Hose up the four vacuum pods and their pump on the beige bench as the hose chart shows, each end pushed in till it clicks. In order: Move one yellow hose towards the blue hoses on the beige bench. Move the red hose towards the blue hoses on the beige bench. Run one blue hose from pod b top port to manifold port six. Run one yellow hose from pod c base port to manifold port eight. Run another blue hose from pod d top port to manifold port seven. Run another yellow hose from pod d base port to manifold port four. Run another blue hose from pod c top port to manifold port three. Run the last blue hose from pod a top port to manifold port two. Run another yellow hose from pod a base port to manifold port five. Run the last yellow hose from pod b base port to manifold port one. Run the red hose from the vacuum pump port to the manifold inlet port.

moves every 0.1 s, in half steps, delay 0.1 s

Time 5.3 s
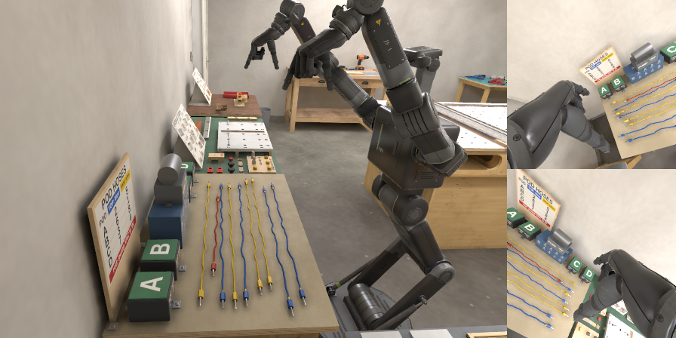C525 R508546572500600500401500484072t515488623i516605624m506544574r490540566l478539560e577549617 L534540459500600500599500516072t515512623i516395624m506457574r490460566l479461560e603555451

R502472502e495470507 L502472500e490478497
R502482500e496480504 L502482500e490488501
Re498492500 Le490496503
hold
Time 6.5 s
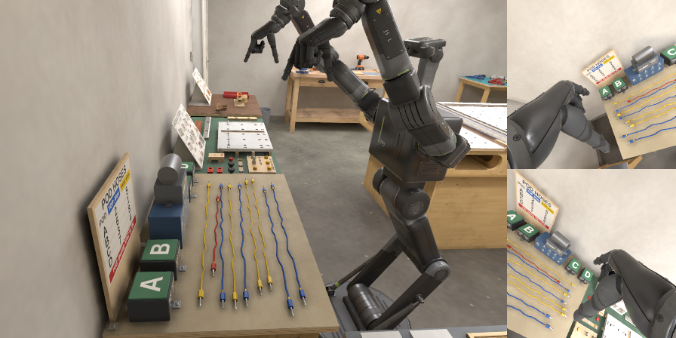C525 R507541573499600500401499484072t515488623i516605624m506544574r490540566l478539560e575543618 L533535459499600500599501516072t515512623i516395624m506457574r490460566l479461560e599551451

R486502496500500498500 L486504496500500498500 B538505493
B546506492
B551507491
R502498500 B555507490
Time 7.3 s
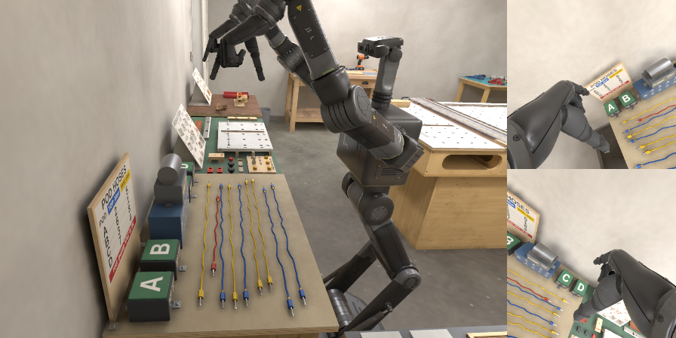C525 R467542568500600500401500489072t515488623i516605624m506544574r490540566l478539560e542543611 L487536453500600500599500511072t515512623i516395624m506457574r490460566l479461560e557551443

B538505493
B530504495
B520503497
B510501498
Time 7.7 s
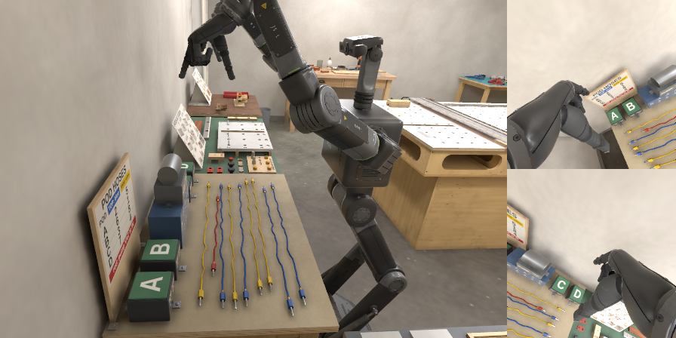C525 R453542568500600500400500491072t515488623i516605624m506544574r490540566l478539560e527542609 L471536452500600500600500509072t515512623i516395624m506457574r490460566l479461560e539551440

hold
hold
hold
hold
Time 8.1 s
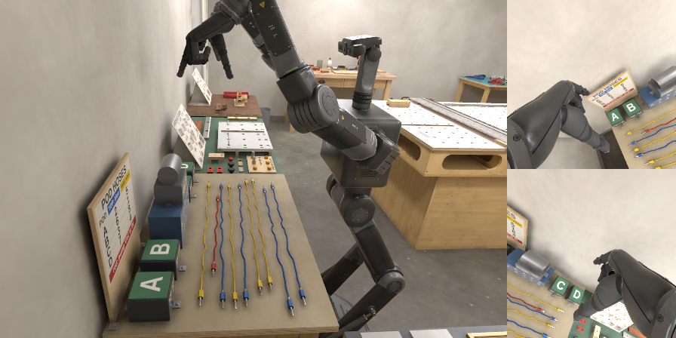C525 R454541568500600500400500491072t515488623i516605624m506544574r490540566l478539560e525542609 L471535452500600500600500509072t515512623i516395624m506457574r490460566l479461560e536551440

hold
hold
hold
hold
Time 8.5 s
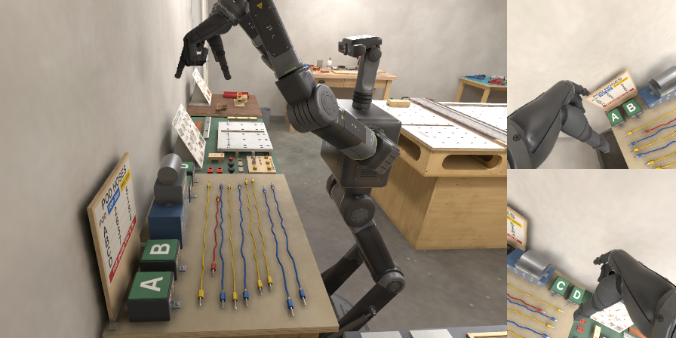C525 R452542568501600500400501491072t515488623i516605624m506544574r490540566l478539560e525543608 L469536452500600500600500509072t515512623i516395624m506457574r490460566l479461560e536551441

hold
hold
hold
R498502498498500500500
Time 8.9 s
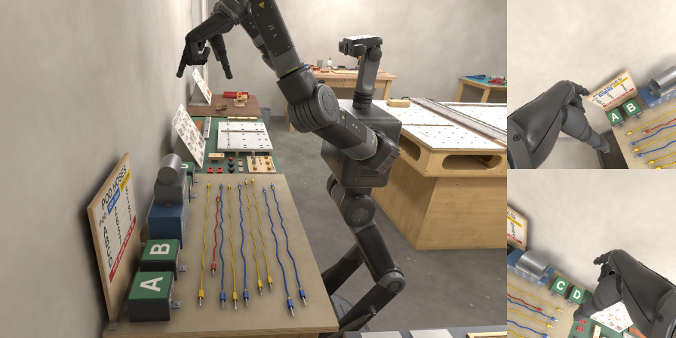C525 R453542568500600500400500491072t515488623i516605624m506544574r490540566l478539560e525542608 L470536452500600500600500509072t515512623i516395624m506457574r490460566l479461560e536551440

R497506492494498499500
R494514481488498501500
R491522469480496500500
R487532456472496497500e485526510
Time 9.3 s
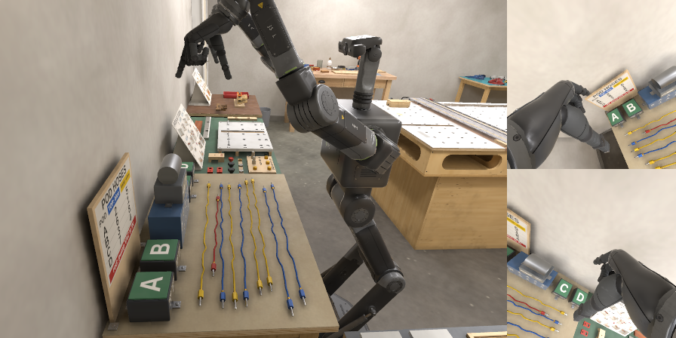C525 R451544565500600495400500490072t515488623i516605624m506544574r490540566l478539560e524544609 L470536452500600500600500509072t515512623i516395624m506457574r490460566l479461560e536551440

R486538442462494496500e482532516
R488542432455494493500e480540520
R495544423445494488500e477552526
R501544418436498481500e478558530
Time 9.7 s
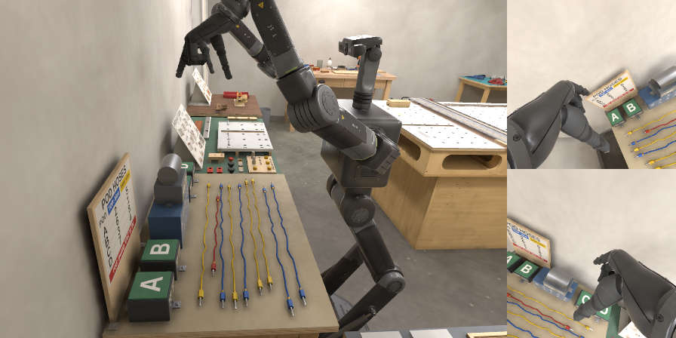C525 R449552552505595468401500486072t515488623i516605624m506544574r490540566l478539560e521550612 L470536452500600500600500509072t515512623i516395624m506457574r490460566l479461560e536551440

R512538415427500473500e478566534
R521530418419502465500e480574536
R528520427412504456500e482580538
R531510439408506445500e487586541
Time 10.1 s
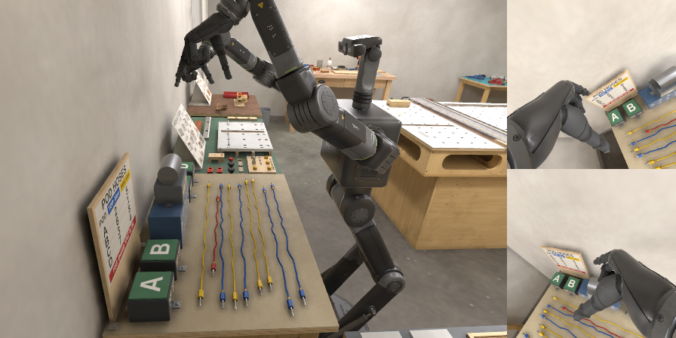C525 R452558531523559422403515483072t515488623i516605624m506544574r490540566l478539560e516566620 L470536452500600500600500509072t515512623i516395624m506457574r490460566l479461560e536551440

R531500455405508433500e493590542
R527492477402510422500e499590542
R520488500401512412500e511590548
R507492525402512402500e517590548
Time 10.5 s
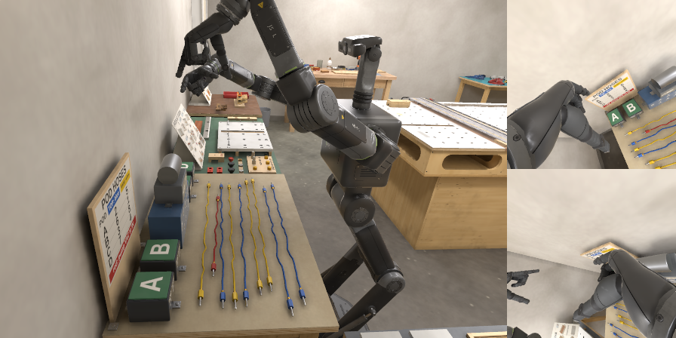C525 R457556524529495404414542472072t515488623i516605624m506544574r490540566l478539560e515579627 L470536452500600500600500509072t515512623i516395624m506457574r490460566l479461560e536551440

R497502548403512394500
R485518565406512389500
R475544576408512385500
R470570585411512383500
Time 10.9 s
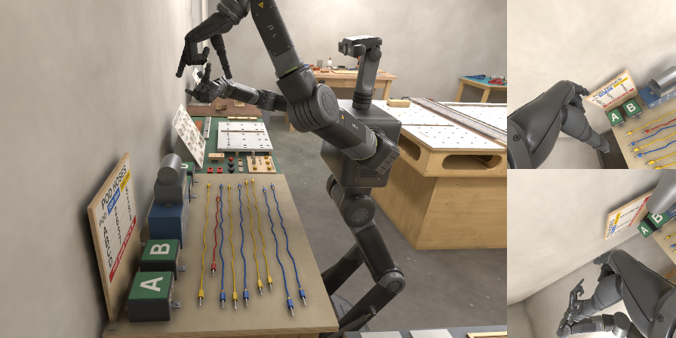C525 R453555535490429431451564441072t515488623i516605624m506544574r490540566l478539560e520596636 L470536453500600500600500509072t515512623i516395624m506457574r490460566l479461560e536551441

R474594588416514386500
R484616587420518386500
R497634580426520389500
R514648574432522392500
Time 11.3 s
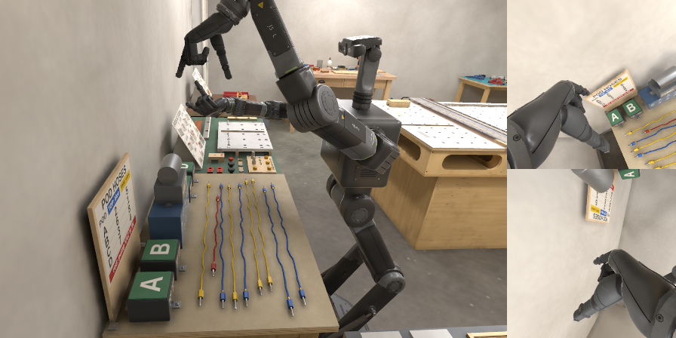C525 R446579556420442484491539408072t515488623i516605624m506544574r490540566l478539560e532612647 L470536453500600500600500509072t515512623i516395624m506457574r490460566l479461560e536551441

R531658566437524396500
R548656558445528403500e553524532
R563652551454530410500e549516530
R575640545461530417500
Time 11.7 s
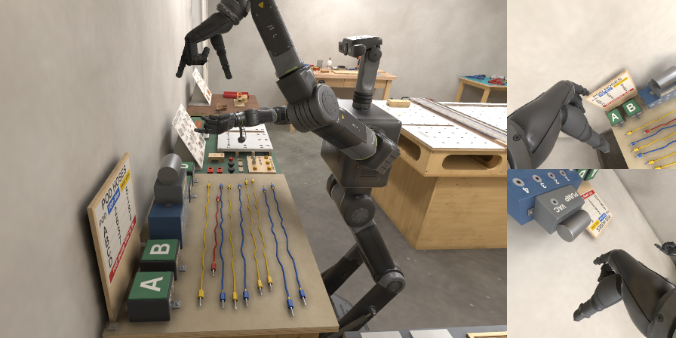C525 R452609568400497509490508401072t515488623i516605624m506544574r490540566l478539560e541617652 L470536453500600500600500509072t515512623i516395624m506457574r490460566l479461560e536551441

R584628538468530424500
R589608534473530433500
R585590530481526441500
R580574525486524450500e527504511
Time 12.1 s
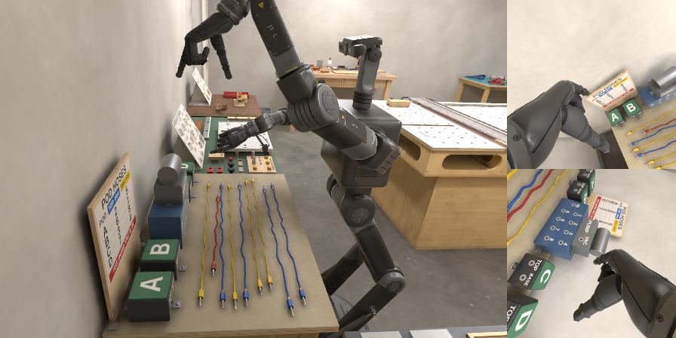C525 R469636576416548523471496404072t515488623i516605624m506544574r490540566l478539560e549619657 L470536453500600500600500509072t515512623i516395624m506457574r490460566l479461560e536551441

R568560520490520461500
R555542514493516471500
R539528510496510479500
R524514505499506488500
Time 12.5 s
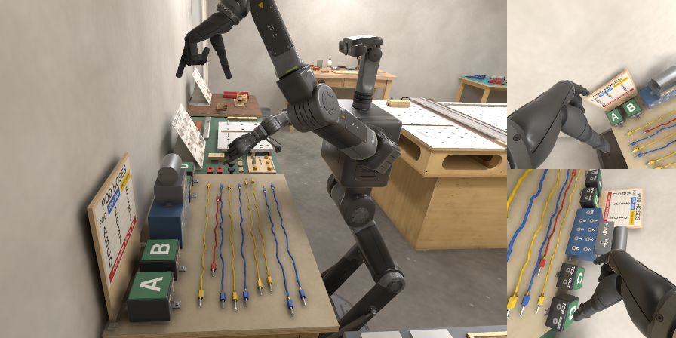C525 R482648580434569529459498409072t515488623i516605624m506544574r490540566l478539560e555619659 L470536453500600500600500509072t515512623i516395624m506457574r490460566l479461560e536551441

R512504501501502494500
hold
hold
hold
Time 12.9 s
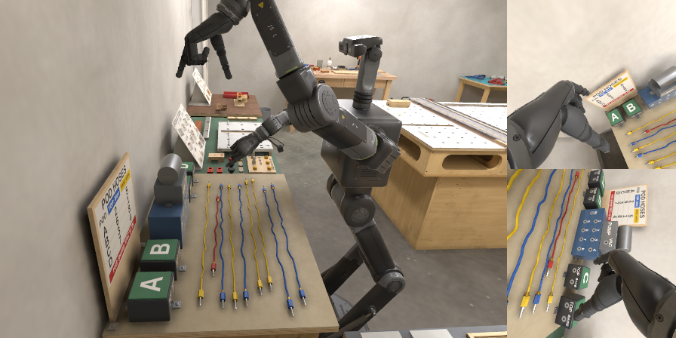C525 R484649581437572530457500410072t515488623i516605624m506544574r490540566l478539560e555618660 L470536453500600500600500509072t515512623i516395624m506457574r490460566l479461560e536551441

hold
hold
R502496498
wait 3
L511530505498502502500t500497501i500503501e504530466
L521564510496506504500t500491501i500508501e512556433
L529600513492512503500t500489501i500511501e529570407
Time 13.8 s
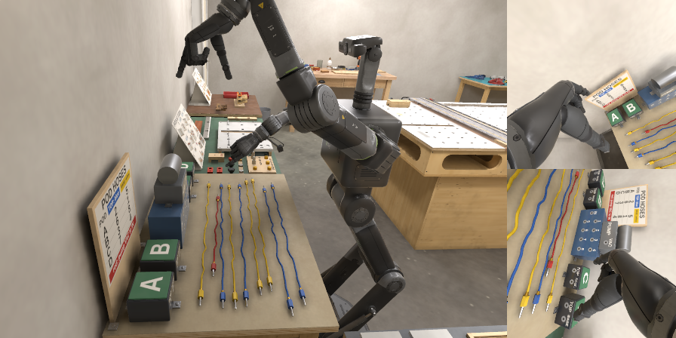C525 R484649581437572530457500409072t515488623i516605624m506544574r490540566l478539560e555619660 L471540454499600499600501508070t515511623i516396624m506457574r490460566l479461560e537556434

L532614516489516505500t500488500i500512500e547562405
L536626518489518505500t500488500i500513500e548568413
L538628520487520505500t500488500i500513500e540574430
L535624524485524506500t500486500i500513500e537574442
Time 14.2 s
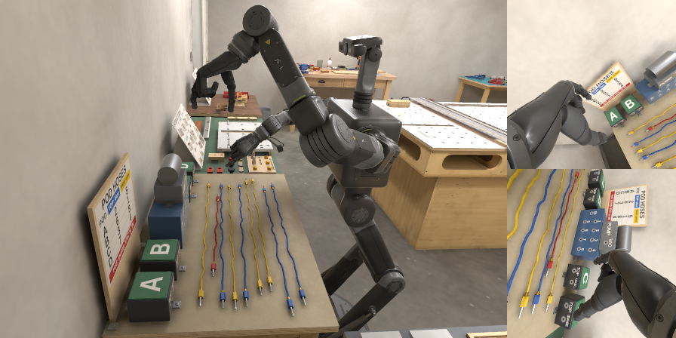C525 R484649581437572530458500409072t515488623i516605624m506544574r490540566l478539560e555619660 L476559456495600492600505499049t515497624i516410625m506457574r490460566l479461560e543566421

L533624524483526506500t500487500i500513500
L534624522481528508500t500489500i500512500
L534624520479530510500t500491500i500510500
L534626520477534511500t500492500i500504500
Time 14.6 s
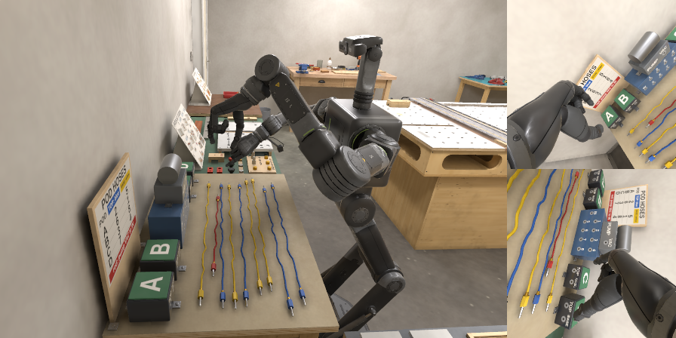C525 R484649581437572530457500409072t515488623i516605624m506544574r490540566l478539560e555618660 L482584460488598482598508481025t515482624i516427625m506457574r490460566l479461560e551580410

L534626520475536511500t500498500i499504500
L532624520473538511500t500497500
L530626520470540513500t500497499i500504499
L528628517470544515500t501484496i502515496m500500498r500500497l500499498
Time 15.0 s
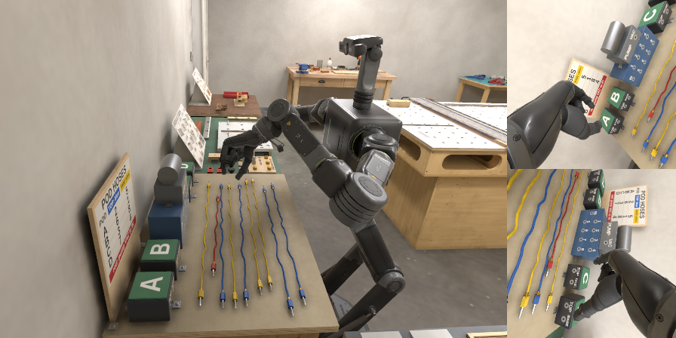C525 R484649581437572530457500409072t515488623i516605624m506544574r490540566l478539560e555618660 L488609463474592469589510457016t515476624i515432625m506457574r490460566l479461560e560592404

L528628515468546514500t500499500i500501500m500500501r500500499l500499500
L523620511468544514500t501491498i501508498m500500499r500500499l500500499
L519612510470540513500t499507502i498492502m500500501r500500501l500500501
L513592506477534511500i499494501r500500501
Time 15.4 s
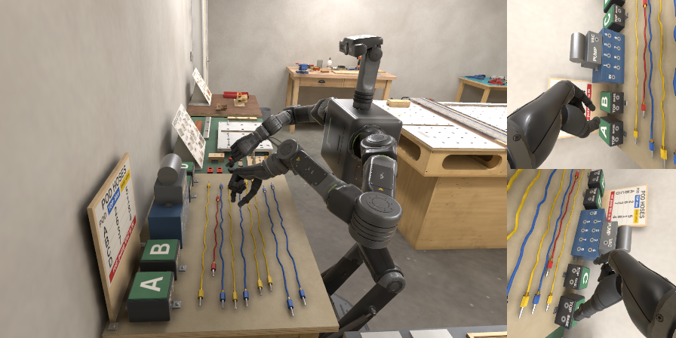C525 R484649581437572530457500409072t515488623i516605624m506544574r490540566l478539560e555618660 L492634466455580461571506430006t516469623i516439624m506457574r490460565l478461559e570601400

L508568503485524508500
L504536500491514505500l501500500
L502514500
L500500500
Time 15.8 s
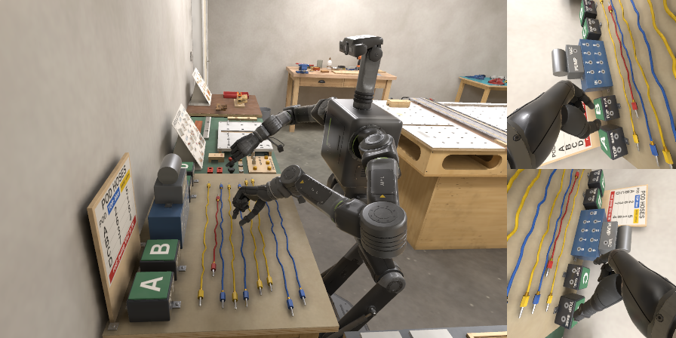C525 R484649581437572530457500409072t515488623i516605624m506544574r490540566l478539560e555618660 L494649467443572461557500418013t515473624i515433625m506457574r490460566l478461560e575606399

hold
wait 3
L500496500
hold
hold
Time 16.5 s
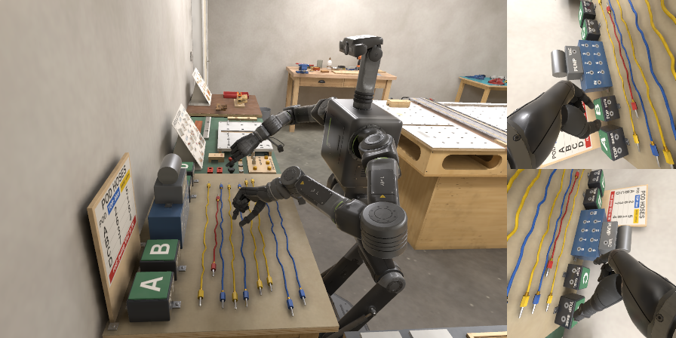C525 R484649581437572530457500410072t515488623i516605624m506544574r490540566l478539560e555618660 L494649467442572461557500418013t515473624i515433625m506457574r490460566l479461559e575606399

hold
R489506509500504500500t500503501i500498501 L491508487500496500500
R478516518500510500500t500508501i500492501 L481516472500490500500
R467524524500516500500t500511501i500489501 L472526461500484500500
R463528526500520500500t500512501i500488501 L469528456500480500500
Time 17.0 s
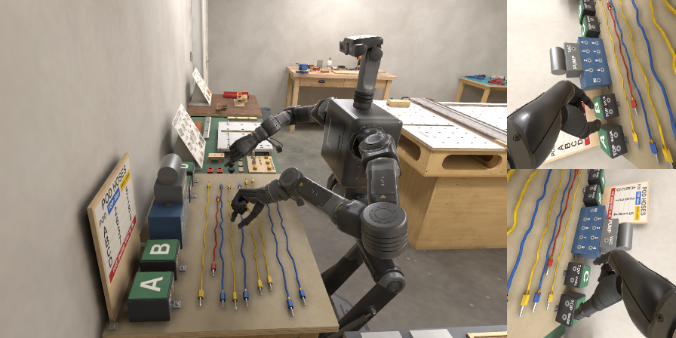C525 R482651582438572532455500411067t515491624i516602625m506544574r490540566l478539560e555619659 L492650464444572459559500419013t515473624i515433625m506457574r490460566l479461559e575606399

R461532528500526500500t500512500i500487500 L467532454500476500500
R461534528502528500500t500512500i500487500 L465532456498472500500
R463532526502532502500t500511500i500488500 L465534458498468500500e470520513
R463530524502534502500t500512500i500488500 L466532462498466502500e468520512
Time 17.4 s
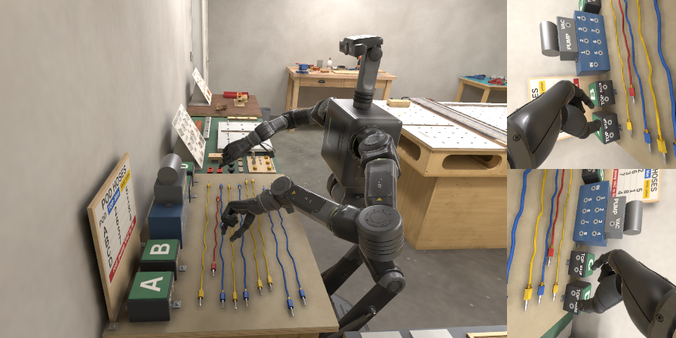C525 R474658589445572543439501421041t515508625i516583625m506544574r490540566l478539560e552626655 L485658454453572449573499432013t515473624i515433625m506457574r490460566l479461559e571610401

R465530520502534502500t500510500i500488500 L470530464498466502500
R468530518502534500500t500509500i500488500 L473530469498466500500
R470530517500534500500t500509500i500495500 L475530471500466500500
R470530517500534502500t500505500i499498500 L475530473500466502500
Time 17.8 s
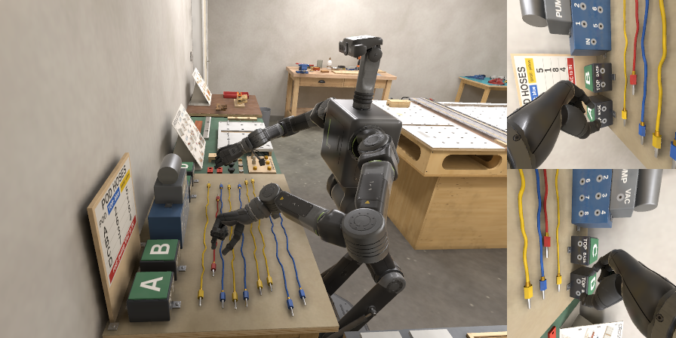C525 R468663593455571554424501435024t515519625i516571625m506544574r490540566l478539560e549632650 L480663447464571440585499448013t515473624i515433625m506457574r490460566l479461559e566614404

R472528515502534502500t501510498i501488497m500500499r500501499l501501499 L477530475498466502500
R474528513502534500500t500501500i500498500m501500500r500501500l501500500 L476528477498466502500
R475528511502534500500t500507499i500494499m501500500 L476528479498466500500
R475530511502534502500t501519495i502485495m500500498r500500498l500500498 L476530479498466500500
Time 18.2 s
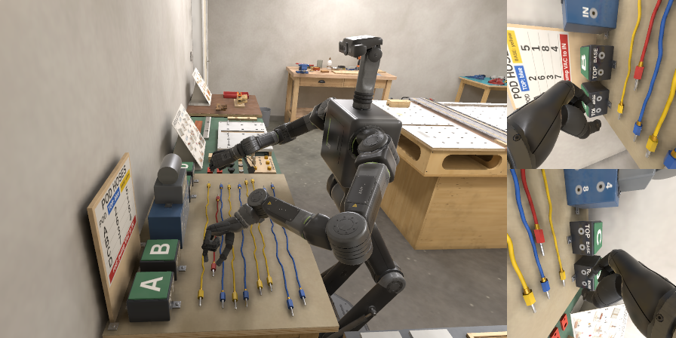C525 R463669597469571563411501455010t516528624i516562624m506543573r490540566l479539559e544639641 L475670442479571432595500470013t515473624i515433625m506457574r490460566l479461559e560620409

R475532509502532502500t499500500i499503500m499500501r500499500l500501500 L478532481498466502500
R475534509502532502500l500500501 L480534484498468502500
R475538507502532500500r500500501 L480538486498468502500e463522538
R479538506502530500500t500495501 L481538488500472500500
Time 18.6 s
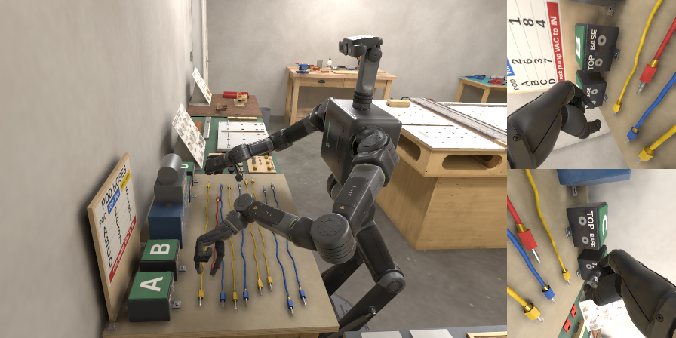C525 R457677599486570570402500480009t515530624i515564624m506544574r490540566l479539559e538645629 L470678437497570428600500495013t515473624i515433625m506457574r490460566l479461559e551627418

R483536504500520502500i500501501 L485534492500480500500
R488528503500510502500 L490528497500490500500
R496516502 L496516500
hold
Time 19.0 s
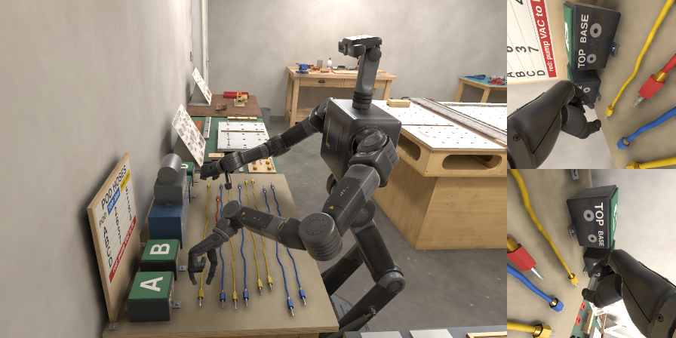C525 R454684600494570572400500492013t515527624i515567626m506544575r490540566l479539560e536647624 L467684436506570429600499508013t515473624i515433625m506457574r490460566l479461559e547629422

hold
hold
hold
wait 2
R502498502
